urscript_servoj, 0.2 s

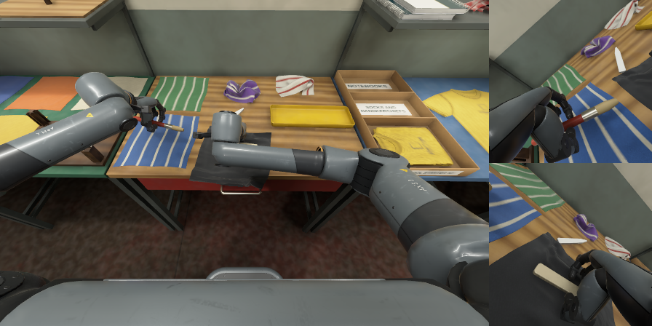R joints 56 26 -72 99 23 -90 89, 565 36 784, 0 -5 -100, 99 -14 0, 14, tips 17 25 108, 26 67 110, 6 44 71, -13 40 64. L joints 29 76 -37 115 53 -57 43, 597 298 855, 0 0 -100, -99 11 0, 5, tips 17 -30 108, 25 -59 109, 6 -44 65, -13 -42 58. Torso joints 560. Base. Head 0 55. Camera 122 0 1304, 57 0 -82, 0 -100 0
servoj([0.9774, 0.4537, -1.2633, 1.7306, 0.4015, -1.5733, 1.5479]) # right
rq_move(219) # right
set_thumb([0.017, 0.025, 0.108]) # right
set_index([0.026, 0.067, 0.110]) # right
set_middle([0.006, 0.044, 0.071]) # right
set_ring([-0.013, 0.040, 0.064]) # right
servoj([0.5132, 1.3238, -0.6456, 2.0111, 0.9177, -1.0032, 0.7508]) # left
rq_move(242) # left
set_thumb([0.017, -0.030, 0.108]) # left
set_index([0.025, -0.059, 0.109]) # left
set_middle([0.006, -0.044, 0.065]) # left
set_ring([-0.013, -0.042, 0.058]) # left
set_torso([0.560])
set_base([0.000, 0.000, 0.0000])
set_head([-0.0009, 0.9592])

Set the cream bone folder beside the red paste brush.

rq_move(212) # right
set_thumb([0.017, 0.023, 0.108]) # right
set_index([0.026, 0.068, 0.110]) # right
set_middle([0.006, 0.044, 0.074]) # right
set_ring([-0.013, 0.041, 0.065]) # right
rq_move(255) # left
set_thumb([0.018, -0.034, 0.106]) # left
set_index([0.025, -0.056, 0.107]) # left
